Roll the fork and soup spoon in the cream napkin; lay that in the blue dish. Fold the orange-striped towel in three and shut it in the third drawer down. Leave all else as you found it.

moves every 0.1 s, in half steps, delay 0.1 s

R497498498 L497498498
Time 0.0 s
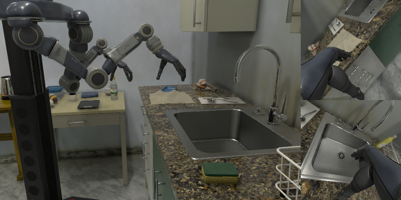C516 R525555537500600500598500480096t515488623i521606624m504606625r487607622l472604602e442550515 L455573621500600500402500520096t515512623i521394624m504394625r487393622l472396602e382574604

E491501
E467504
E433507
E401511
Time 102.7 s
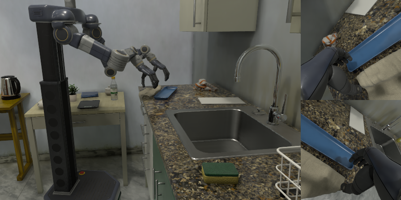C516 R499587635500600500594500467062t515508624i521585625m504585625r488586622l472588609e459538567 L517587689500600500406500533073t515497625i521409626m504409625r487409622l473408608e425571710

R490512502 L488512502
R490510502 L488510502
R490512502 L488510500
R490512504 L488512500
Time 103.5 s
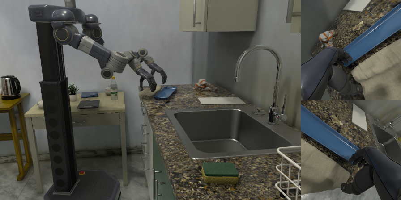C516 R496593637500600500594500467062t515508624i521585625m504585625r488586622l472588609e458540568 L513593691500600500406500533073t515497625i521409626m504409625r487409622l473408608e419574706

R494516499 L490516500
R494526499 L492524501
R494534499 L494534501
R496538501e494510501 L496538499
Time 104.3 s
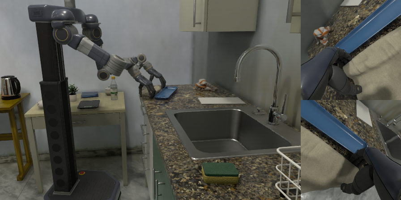C516 R494603637501600500594499467062t515508624i521585625m504585625r488586622l472588609e456544569 L511602691502600500406502533074t515497625i521409626m504408625r487409622l473408608e414576702

Rt500507500i500494500m499494500r500494500l500494500 Lt500496500i500505500m500506501r500505500l500506501
Rt500513500i500488500m500488500r500488500l500487500 Lt500490500i500511500m500512501r500512500l500512501
Rt500512500i500488500m500488500r500488500l500488500 Lt500490500i500511500m500512501r500512500l500511500
Rt500511500i500488500m500488500r500488500l500489500 Lt500490500i500511500m500512500r500512500
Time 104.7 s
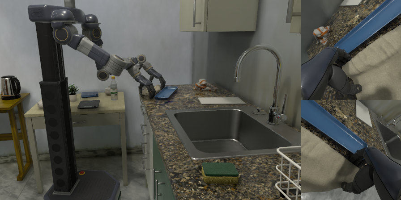C516 R495603637501600500594499467048t515514624i521579626m504577625r488577622l472578609e456544569 L511603691501600500406501533061t515493625i521417626m504417626r487417622l473419611e414576702

R498504498500500502500t501506500i500487500m500488500r500487500l500488500 L498500500500500502500t500490500i500512500m500513500r500512500l500508499
Rt501500500i500493500m500496500r500495500l500496500 Lt500490500i500513500m500513500r500512500l500511500
Rt501510499i500495499m500499500r500496500l500496500 Lt500490500i500512500m500512500r500511500l500512500
Rt501517497i500492498m500498499r500497500l500497500 Lt500489500i500507500m500506500r500506500l500505500
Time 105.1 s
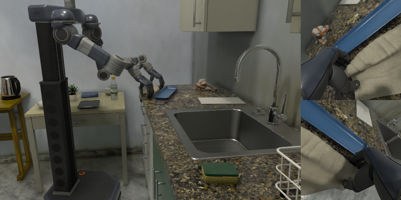C516 R495603637500600500594500467034t515518625i521568626m504566625r487566622l472567609e456544569 L511603691500600500406500533034t515481625i521432626m504433626r487432622l473430609e415576702

R496504499t502521496i500491498m500496499 L498502498t500488499i500505499m500504499r500504500l500504500
Rt502516496i500492498m500494499r500496500l500497500 Lt500494499i500506499m500504499r500509500l500509500
Rt501509497i500494498m500495499r500496500l500496500 Lt501490497i499510498m500507498r500509500l500510500
Rt500505499i500495499m500495499r500496500l500496500 Lt501486495i499511497m500507498r500507499
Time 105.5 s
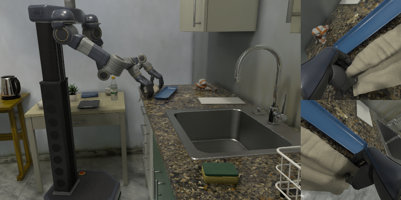C516 R495603637500600500594500467007t517538621i521559623m504562624r487561622l472563609e456544569 L511603691500600500406500533016t515471624i521440625m504440625r487441622l472440609e415576702

Rr500496500l501496500 Lt501487496i499509497m500506498r500504499l500504500
Rt500499501i500498500m500498500 Lr500503500l500503500
Rt500502500i500497500m500498501r500497500l500497500 Lt501494499i500505499m500503500r500503500
Rt500504499i500495499m500497500 Lt501493498i500506498l500502500
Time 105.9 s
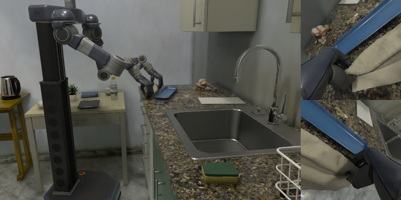C516 R495603637500600500594500467003t516539621i521557624m504558624r487557622l473559609e456544569 L511604691500600500406500533000t516461621i520447624m504447623r487447622l472446609e414576702

R498498498t500506498i499494498m500497499r500498500l500498500 L498494498t501493498i500507498m500503500r500502500l500502500
R498488498t500507498i499493498m500496499r500497500l500498500 L500486500t501492498i500508498m501503500r500503500l500503500
R499478496t500504499i500495499m500498500l500498500 L500476500
R501474494t500499501i500498500m500500501l500498500 L500472500t501490497i499509497m500503499r500503500l501503500
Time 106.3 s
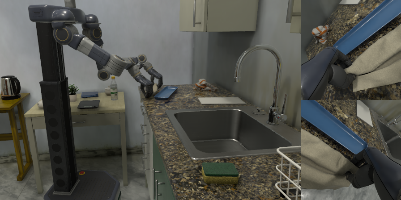C516 R495602637500600500595500467000t516540621i520556624m504555624r487553622l472556609e456543568 L512602691500600500406500533000t516461622i521447625m504449624r487451622l472449609e415576703

R499476494m500499501r500498499l500498500 L500476500i499510497m500504499
R499484496i500497500 L500486500t500489496
R498494498t500501500m500498500l500498500
Rt500502500r500499500 Lt501488496i499510496m500504499
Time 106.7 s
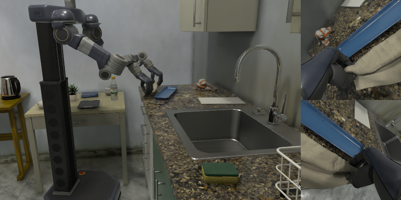C516 R495598636500600500594500467001t516538623i521554625m504555625r487551621l472554609e457542568 L512598691500600500406500533000t516462623i521448625m504450624r487453622l473451609e417575704

Ri500497499m500498499r500498500l500498500 L498498498
Rt500503499 Lt501487496i499511496
hold
Lm500504498
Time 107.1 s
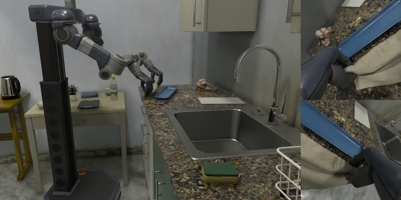C516 R495598636500600500594500467001t516538623i521554625m504553625r487549621l472551609e457543568 L512598691500600500406500533000t516462623i521448626m504451625r487453622l473451609e417575704

L496496499t501486495i499512496
hold
L498498498
Lt501485494i498512495m501504498
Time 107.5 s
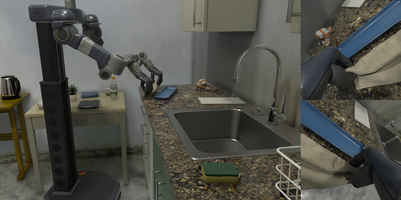C516 R495598636500600500594500467001t516538623i521554625m504553625r487549621l472551609e457543568 L512598691500600500406500533000t516462623i522449626m503452624r487453622l473451609e417575704

Lm501505498
R500494498 L500492498
R504480497 L502480498t501485495
R508468497e510482496 L506470497e518488521
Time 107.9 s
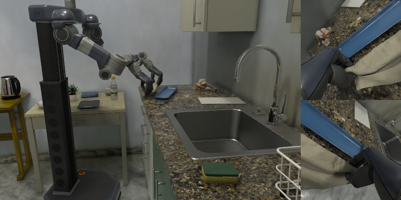C516 R495597636500600500594500467001t516538623i521554625m504553625r487549621l472551609e457542568 L512597691500600500405500533000t516462623i523449626m504453625r487453622l473451609e418575705

R511464494e512478496 L509466494
R515466493e509480494 L513466494
R521468491 L521468491
R528470487 L528472487
